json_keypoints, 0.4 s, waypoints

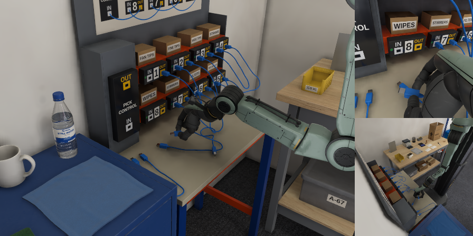R 538 123 92, 29 41 -87, 82 -57 0, 3, tips 22 40 128, 24 70 131, 8 54 76, -14 52 67. Base. Camera -176 830 714, 63 -61 -48, -69 -72 2
{"arm": {"points": [503.2, 74.1, 196.0, 528.2, 129.7, 92.0, 546.8, 116.6, 92.0], "thumb": [21.8, 39.9, 128.1], "index": [24.2, 69.5, 131.3], "middle": [8.4, 53.8, 75.8], "ring": [-13.7, 51.9, 66.9]}, "base": [0.0, 0.0, 0.000]}

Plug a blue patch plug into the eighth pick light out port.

{"arm": {"points": [530.1, 81.2, 201.8, 577.2, 119.2, 97.7, 587.0, 101.8, 97.7], "thumb": [24.3, 57.9, 118.9], "index": [28.2, 50.8, 119.8], "middle": [8.4, 53.8, 75.9], "ring": [-13.7, 52.6, 67.0]}}
